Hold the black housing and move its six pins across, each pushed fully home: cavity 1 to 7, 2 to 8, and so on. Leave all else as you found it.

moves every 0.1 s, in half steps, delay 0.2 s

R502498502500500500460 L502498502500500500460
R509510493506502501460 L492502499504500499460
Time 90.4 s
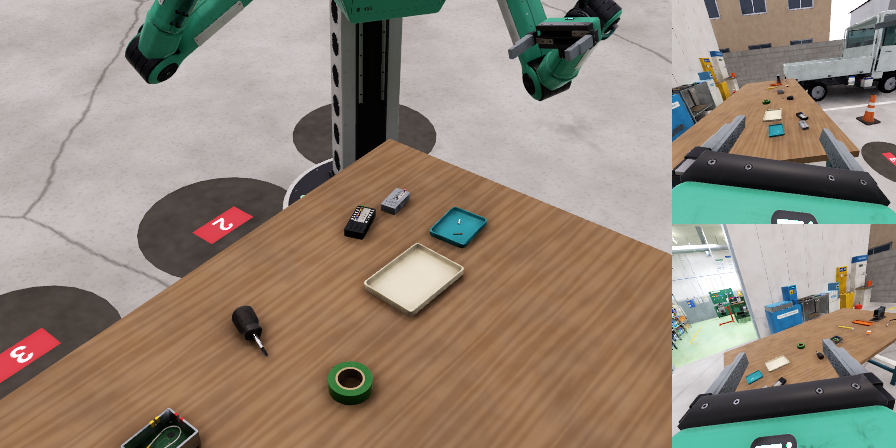C537 R455611575539507408408501461110e389684651 L586654580432508427431529567110e622716683

R519526480518506500460 L477508493509502495460
R533544462526508499500 L461514487513504494461
R543560449531508498500 L448520481515502492500
R550568442534510498500 L440522478517502492500
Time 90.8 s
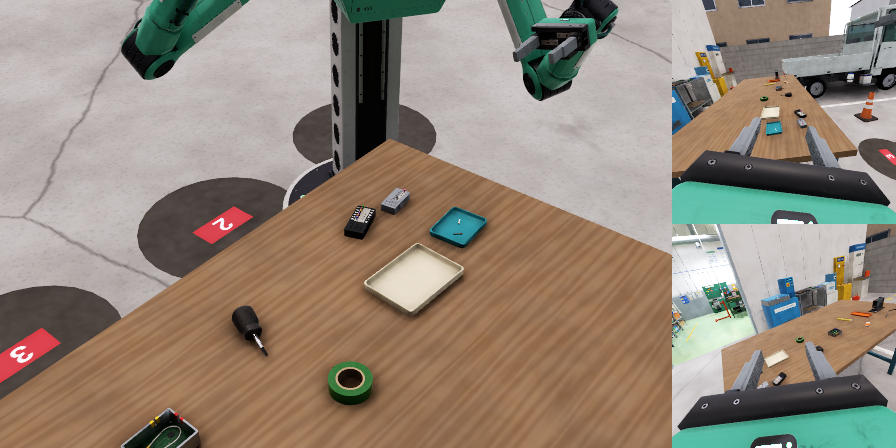C537 R459617570536518408407505465062e387678648 L581656578431514429433527569046e622715680

R550570440534512500500e531476431 L438522478517504490500
R550570442532512500500e556502425 L442522478515502490500
R552572442532514500500 L440524478515502492500
R549570446532514500500 L440524480517502492500
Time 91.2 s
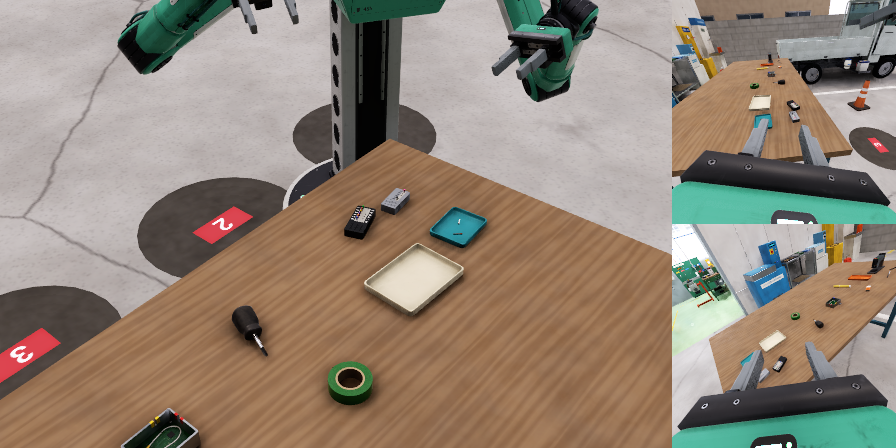C537 R470633556528541413404513475062e393672634 L568661572432528432436522574046e618711673

R549570446532514500500 L442524480517502490500
R550572444530516500500 L442526480515502490500
R547572446530516502500 L442526480515502492500
R547572448530516502500 L442526480517502492500
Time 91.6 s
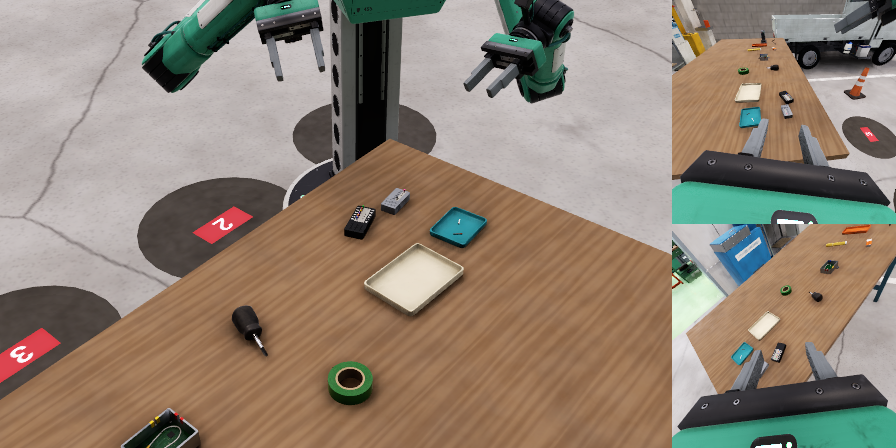C537 R481650543518561423402517490062e409676621 L554667567433540438439516577046e612708665

R547572450530516502500e566494456 L444528481517502490500
R547574450530518502500e556480459 L444530479515502490500
R543574449528518504500e550470460 L446534481515500490500
R541578449528518504500e550464460 L446534481515500490500
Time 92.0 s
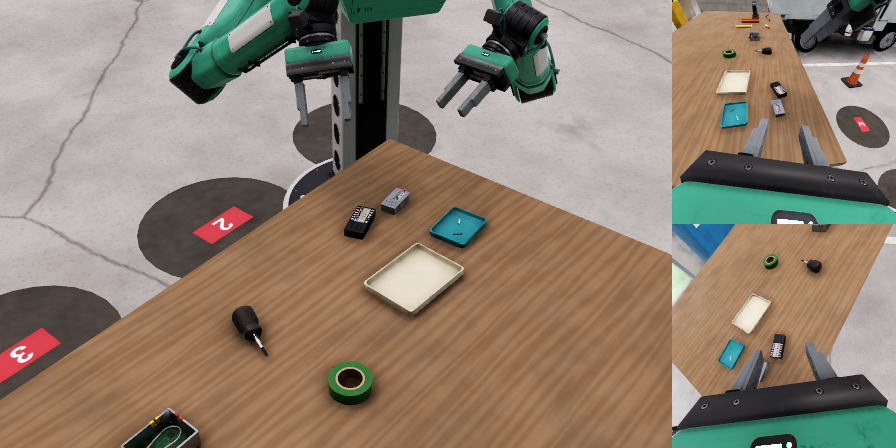C537 R491666531508578438401516507062e424674611 L541674561435552445441510580046e605703658

R538576453528520504500e561472462 L448536481515502490500
R533572460528520506500e573484467 L456534482517500490500
R528566467528520506500e571478469 L463532487517500490500
R521550477524518505500e558472475 L473526492513500492500
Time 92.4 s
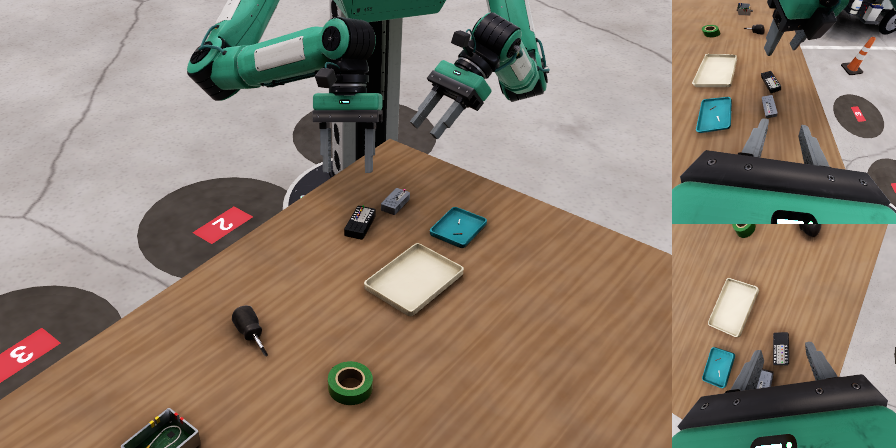C537 R499684521497590456403508524062e437668603 L530683556439564453442504581046e597699651

R512536485520514505500 L480522495511500493500
R507520495512510504500 L490510499507500495500
R504508501504504501500
hold
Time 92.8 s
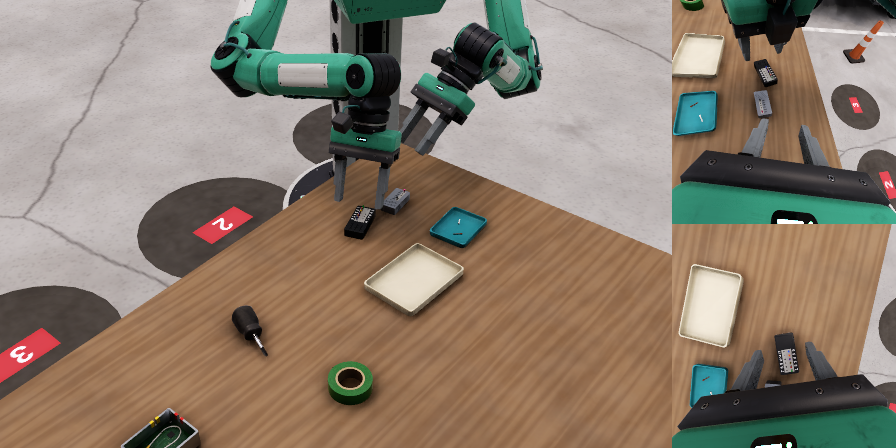C537 R502693517489595471406500535062e447664599 L525688555442571459442500582046e593695648

L502498502
hold
hold
R502496502
L501496504
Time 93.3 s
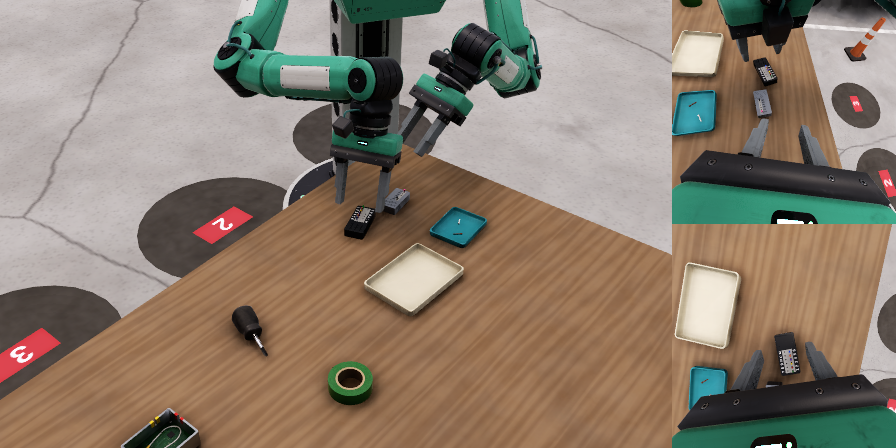C537 R502694517489595471406500535062e447664599 L525688555443571459442500581046e593695648

hold
R502496502
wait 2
R500506500500500500492
R496518498
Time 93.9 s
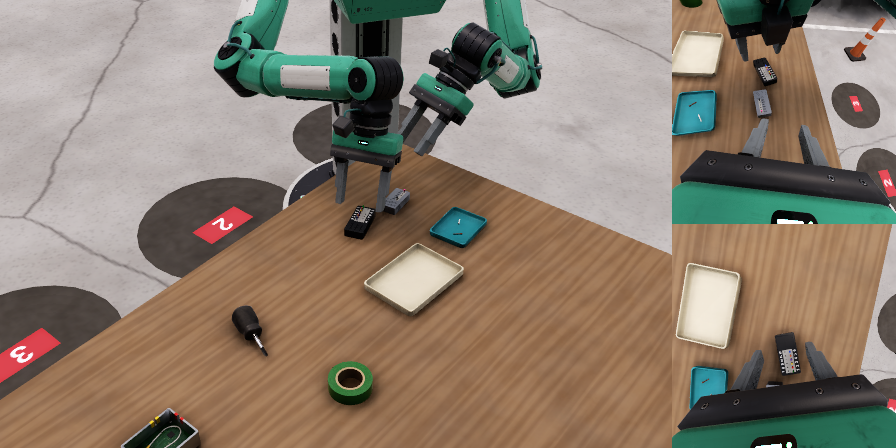C537 R502693516489595471406500535062e447664599 L525688555443571459442500581046e593695648

R495528495
R495528493500498500500
R497526492
R497524494
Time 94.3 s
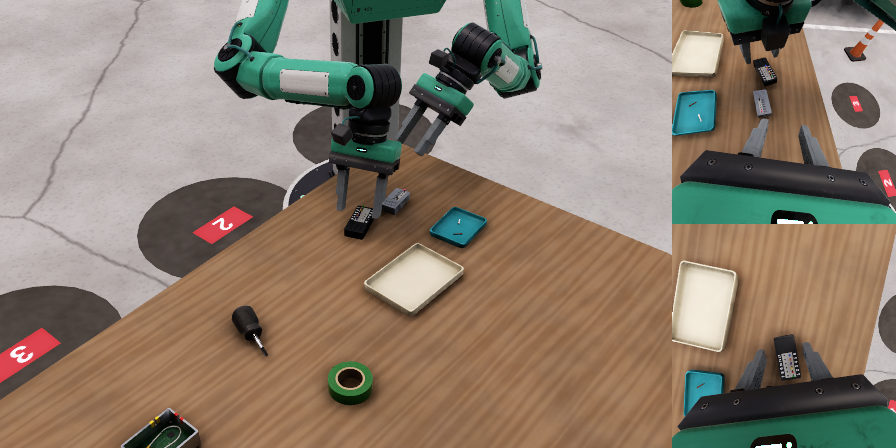C537 R501698515489595471406500535054e447666600 L525688555443571459442500581046e593695648

R498518498
R498512500
R500504500
hold
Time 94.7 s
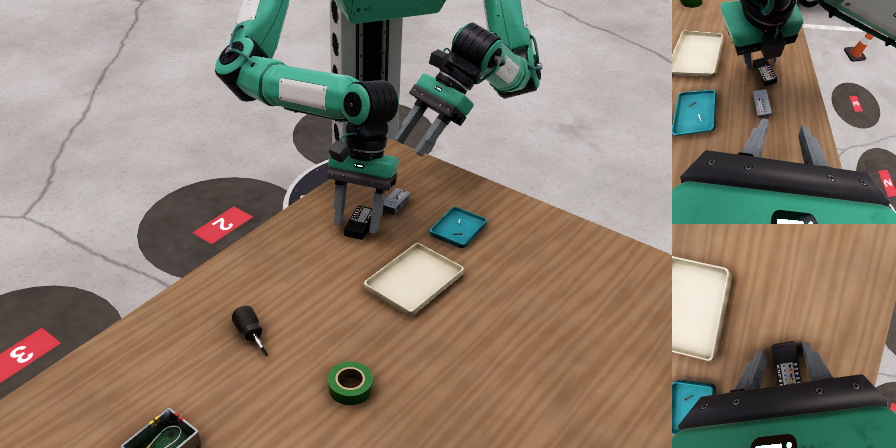C537 R501703514490595471406500534054e447667600 L525688555443571459442500581046e593695648

hold
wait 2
R502496502500500502460
R502496502500500502460
R502498502500500500460
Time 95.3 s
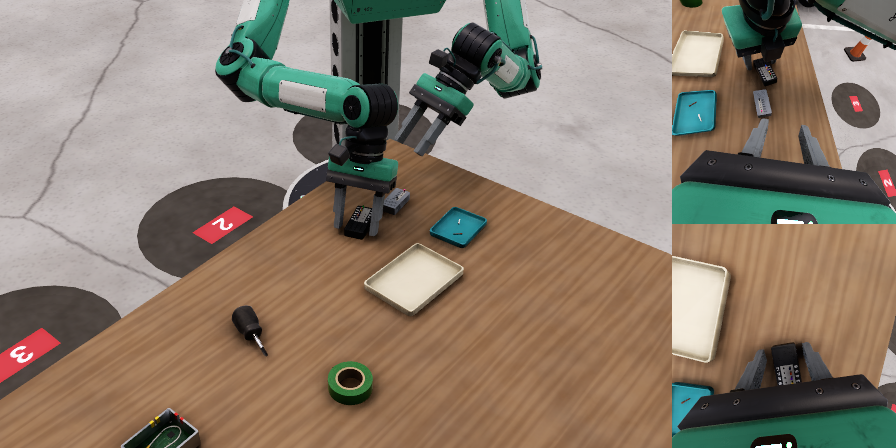C537 R500704513489595471406500534054e448667600 L525688555443571459442500581046e593695648

R499498504500500500490
R499498506500502500490
R494496513500508500490
R489494525500518500500
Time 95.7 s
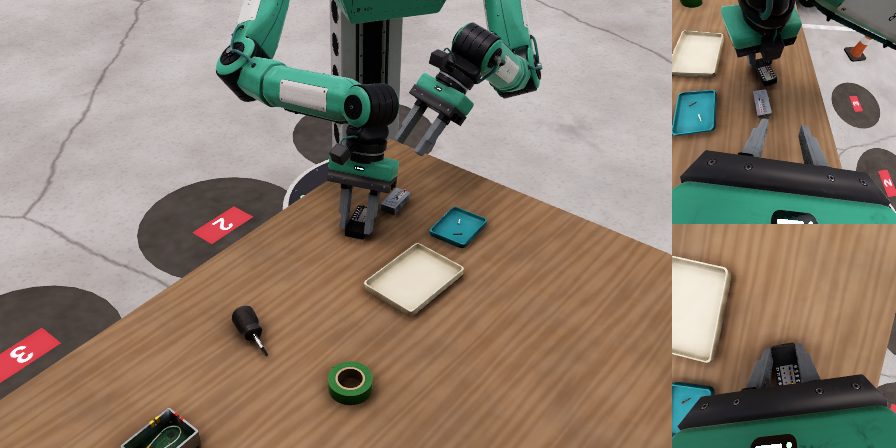C537 R500704513489595471406499535034e448667600 L525688555443571459442500581046e593695648

R481492536498528500500
R478494544498536500500e473500507
R482498546500538500500e475490503
R484496544502538500500e478482499
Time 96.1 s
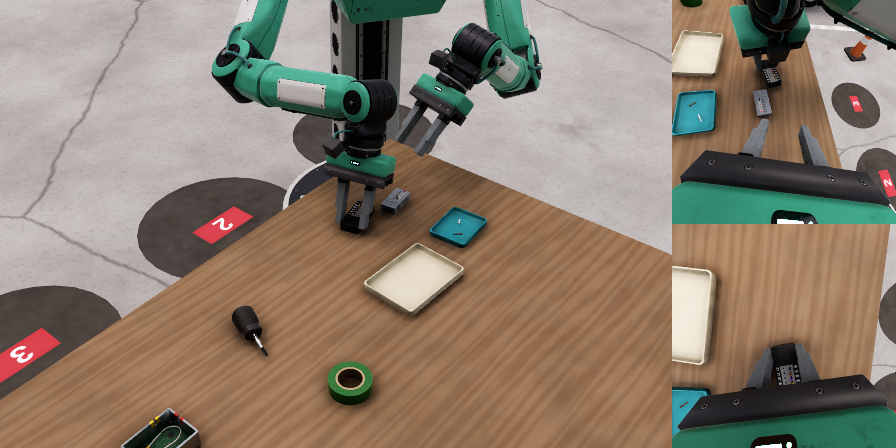C537 R497703519485595472413500549034e442669602 L525688555443571459442500581046e593695648

R490498543502538500500e480476497
R493498539500538500500e488484498
R496500532500530500500e494486497
R497504524500522500516e497486496
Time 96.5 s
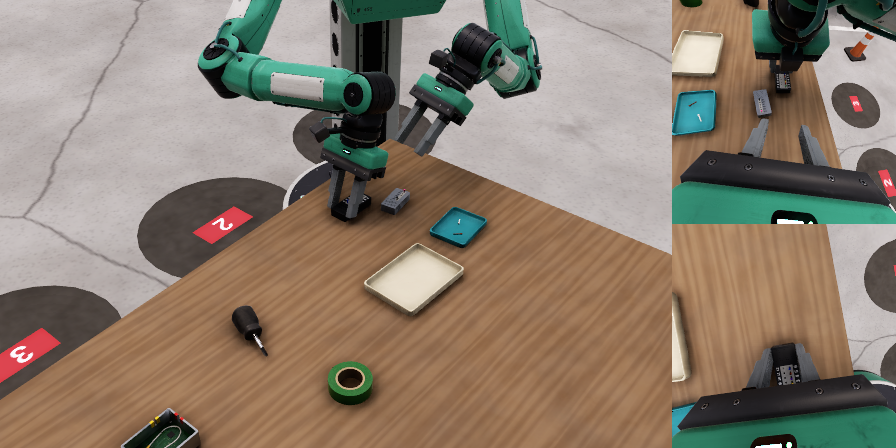C537 R494703527478595477428500570034e438666602 L525688555443571459442500581046e593695648

R500500514500512500500e501490496 L502498502
hold
R502498502
R502498502502500498500 L500498502500500500490
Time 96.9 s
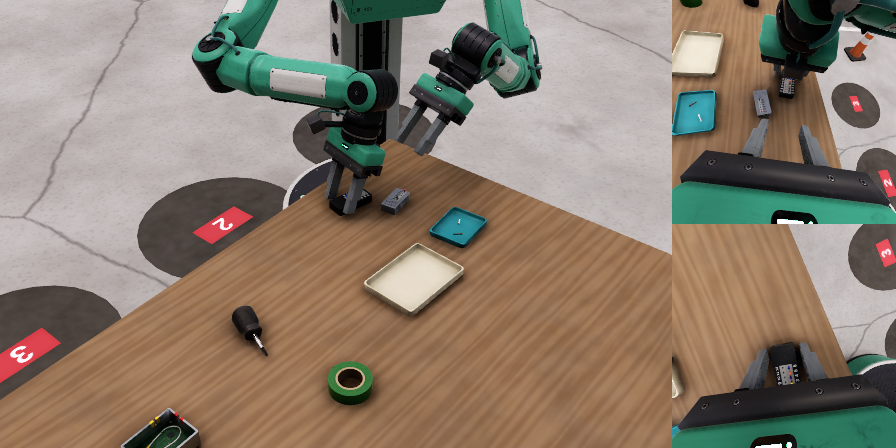C537 R493704532475595481442500581050e436663601 L525688555443571459442500581046e593695648

R502496502509500489500 L490502497
R500494502515500478500 L477506487
R498494502520500470500 L464508479
R500496502522500471500 L455512474
